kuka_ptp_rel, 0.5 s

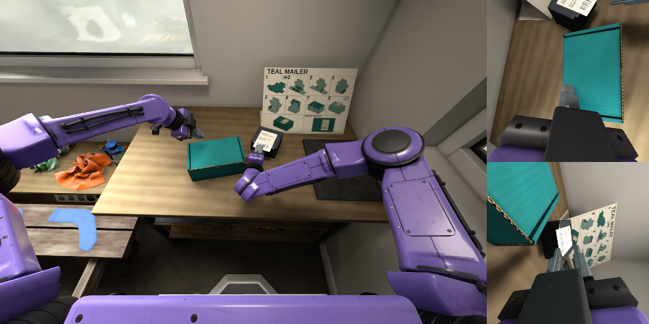R joints 97 15 55 106 -126 -109 70, 584 -62 116, 94 -20 -29, 29 -6 96, 24. L joints 112 44 57 89 -50 -49 -49, 632 167 156, 36 -42 -83, -92 -3 -38, 0. Torso joints 727. Base. Head 0 52. Camera 125 0 636, 62 0 -79, 0 -100 0

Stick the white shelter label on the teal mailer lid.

R: PTP_REL {A1 -7.30, A2 -4.41, A3 -5.09, A4 -9.58, A5 -8.49, A6 -6.42, A7 8.72}
L: PTP_REL {A1 0.33, A2 4.24, A3 0.02, A4 5.77, A5 -12.56, A6 7.71, A7 -13.36}
SET_torso({t1 -1.3})
